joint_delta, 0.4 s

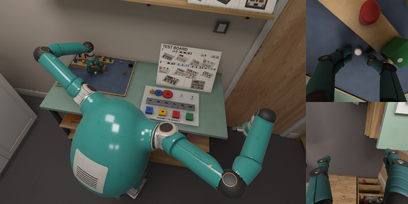R joints 104 141 -70 109 115 -98 -30, 272 -555 1013, 0 0 -100, 89 46 0, 126, tips 0 -75 146, 12 74 147, -12 74 147. L joints 69 115 -61 107 -73 68 -21, 404 506 827, 0 -1 -100, 84 -55 0, 25, tips 0 22 145, 12 -20 147, -12 -20 147. Torso joints 373. Base. Camera -286 -327 1824, 54 25 -80, 49 -87 5

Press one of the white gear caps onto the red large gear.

Ri500500500m500500500 L500500500500500500500488t500494499i500505499m500506500
